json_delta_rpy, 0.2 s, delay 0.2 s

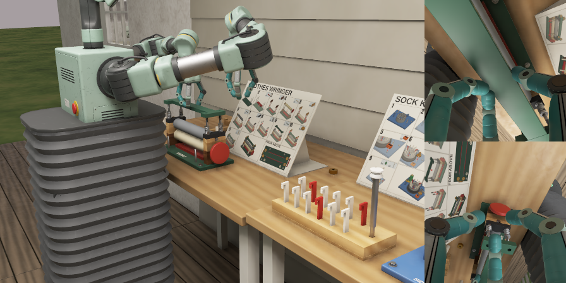R 445 -203 278, 0 0 -100, -97 25 0, 31, tips 0 -24 146, 21 12 146, -21 11 146. L 397 58 203, 3 1 -100, 100 -1 3, 25, tips 0 31 146, 6 -14 140, -6 -14 140. Base. Camera -435 -1464 566, 50 82 -28, 85 -53 -3

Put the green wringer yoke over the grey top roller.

{"left": {"position": {"x": -0.7, "y": -0.2, "z": -4.5}, "grip": 0.07}}
